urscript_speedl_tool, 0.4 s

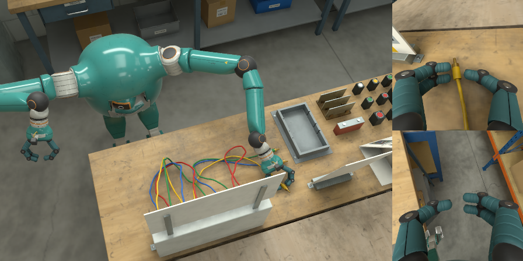R -571 1291 612, -13 82 -56, -98 -18 -4, 18, tips 0 -18 129, 12 17 131, -12 17 130. L 366 1480 580, 51 57 -64, -85 23 -46, 21, tips 0 19 129, 12 -19 131, -12 -19 131. Base. Camera 2390, 0 87 50, 100 0 0

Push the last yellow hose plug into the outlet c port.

speedl(in_tool([0.000, 0.000, 0.000, 0.00, 0.00, 0.00]), a=5) # right
rq_move(217) # right
set_thumb([0.000, 0.000, 0.000]) # right
set_index([0.000, 0.000, 0.000]) # right
set_middle([0.000, 0.000, 0.000]) # right
speedl(in_tool([0.005, 0.000, -0.004, 0.00, 0.00, 0.00]), a=5) # left
rq_move(239) # left
set_thumb([0.000, -0.019, 0.001]) # left
set_index([0.000, 0.022, 0.000]) # left
set_middle([0.000, 0.019, 0.000]) # left
set_base([0.000, 0.000, 0.000])
